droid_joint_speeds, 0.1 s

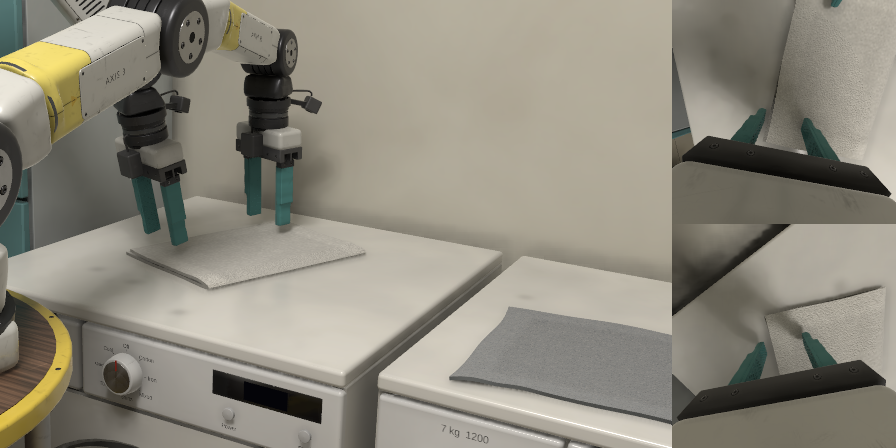R joints -8 70 -4 36 -7 73 27, 816 -82 36, 4 -1 -100, -32 -95 0, 62. L joints -18 39 0 105 -19 28 13, 627 -15 38, 21 -7 -98, -34 -94 0, 62. Camera -547 -885 458, 86 43 -27, 46 -89 5

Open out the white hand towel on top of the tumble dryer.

[0.01, 0.04, 0.00, -0.01, 0.00, -0.03, 0.00, 0.44, 0.00, 0.04, -0.02, 0.02, -0.01, -0.06, 0.01, 0.44]
